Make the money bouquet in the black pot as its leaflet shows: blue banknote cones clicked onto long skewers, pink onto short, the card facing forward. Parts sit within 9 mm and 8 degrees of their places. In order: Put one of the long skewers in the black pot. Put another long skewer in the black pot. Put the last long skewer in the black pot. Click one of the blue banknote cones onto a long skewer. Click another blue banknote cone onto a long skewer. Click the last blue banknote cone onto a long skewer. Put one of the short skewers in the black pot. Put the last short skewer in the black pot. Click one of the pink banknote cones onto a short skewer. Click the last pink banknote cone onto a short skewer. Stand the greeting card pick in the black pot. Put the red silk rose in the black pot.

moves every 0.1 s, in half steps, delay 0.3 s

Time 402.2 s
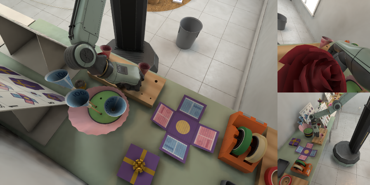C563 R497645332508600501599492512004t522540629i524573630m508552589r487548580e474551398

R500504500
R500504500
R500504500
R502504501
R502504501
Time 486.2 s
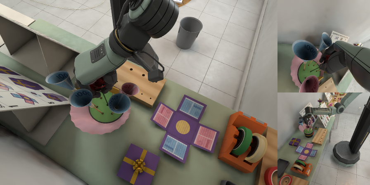C563 R477603304493600504403494476000t520545648i530565649m509561650r487549572e496551398

R503516497
R503520497
R503524499
R503526499
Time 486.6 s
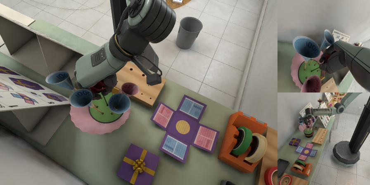C563 R477606303493600504403494476000t520545648i530565649m509561650r487549572e496551398

R501524498
R500514500
Rt499504499
hold
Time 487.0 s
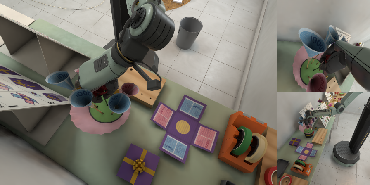C563 R477611303493600503403494476000t520545648i530565649m509561650r487550572e496550398

R500502500t499503499
Rt499502499m499498499
Rt500501500m500499500
R498500499t500499500m500501500
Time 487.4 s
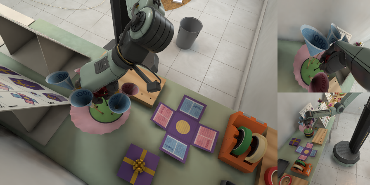C563 R478613303493600504403494476000t520545648i530566649m509561650r487550572e496550397

Ri500501500
Rt500499500i500502500m500501500
Rt500499500i500502500m500501500
Rt500497500i500504500m500503500
Rt499493500i500507501m500509500r500500502
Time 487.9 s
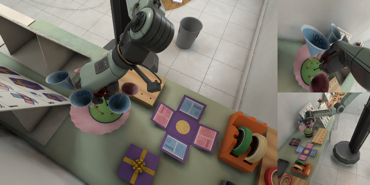C563 R478613303493600504403494476001t521544649i530566649m508562650r487550572e497550397

Rt499488500i500511501m500515500r500498504
Rt499488500i500512501m500515500r500499506
Rt499489500i500512500m500513500
Rt500490500i500511500m500511500
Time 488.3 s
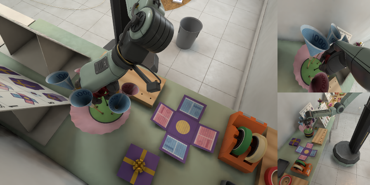C563 R477613303493600504403494476009t521540649i530571649m508566650r487549573e496550397

Rt500490500i500511500m500511500r500500501
Rm500508500
Ri500503500m500506500
Rt500498500
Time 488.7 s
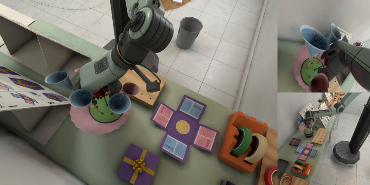C563 R477613303493600504403494476040t519526649i530586650m509584650r487548579e496550397

Rm499503500
hold
R499498502
R499496502
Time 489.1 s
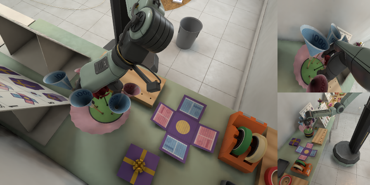C563 R478613303493600503403494476054t519519649i531592650m509592650r487548579e496550397

R499494502m500501500
R498492504
R498492504
R501490503
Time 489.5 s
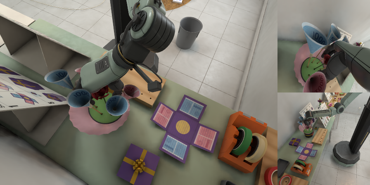C563 R478612303493600504403494475055t519518649i531592650m508593650r487548579e497550398

R501490503
R501490503
R501490503t500501500
R501490503t500502500m499500500
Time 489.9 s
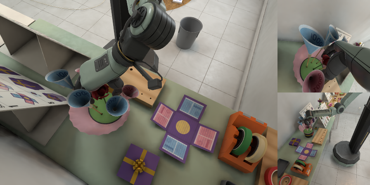C563 R478610304493600504403494475055t519518649i531592650m508593650r487548579e497551398

R501490503
R502488501t500501500
R502486501m500499500
R499476502
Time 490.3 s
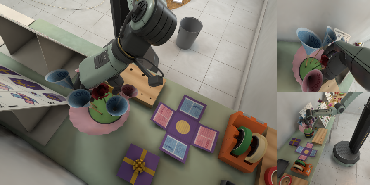C563 R478608304493600503403494476055t519519649i531592650m508593650r487548579e497551399

R498468504m501499500
R499464502
R500462504
R504458506
